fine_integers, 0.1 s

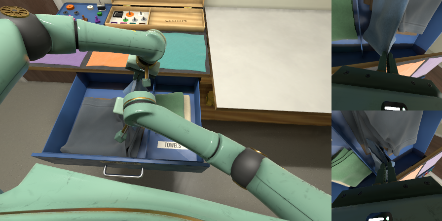R 404 197 815, 39 42 -82, -12 90 41, 7. L 556 216 812, 13 42 -90, -11 91 40, 4. Base. Head 11 60. Camera 152 13 1306, 49 10 -87, 20 -98 0
40373,19665,81536,-394,26484,6082,659,55630,21552,81223,-1156,29264,6331,413,0,0,0,1999,10506

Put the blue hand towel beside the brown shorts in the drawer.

40521,18168,81084,-376,26491,6120,439,55773,20055,80562,-1134,29243,6368,349,1,3,0,1976,10491
